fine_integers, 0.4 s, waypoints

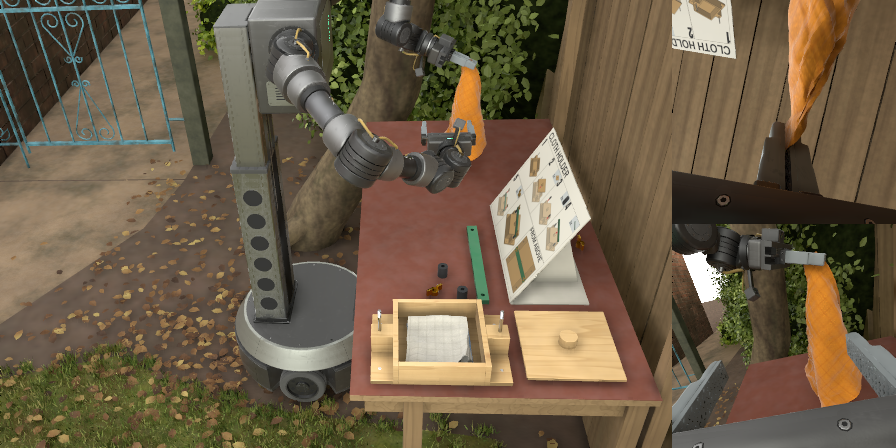R 471 -179 1089, -2 100 3, 100 2 0, 110. L 550 48 1168, 90 -30 -31, 32 95 0, 2. Base. Camera 359 -1811 1968, -10 80 -59, 99 9 -5
47060,-17909,108933,-11705,-11984,-12083,11000,54959,4793,116823,3044,18679,-2228,175,0,0,0

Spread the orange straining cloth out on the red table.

47059,-17904,108934,-11705,-11984,-12083,11000,54951,4775,116832,3065,18690,-2240,0,11,0,0
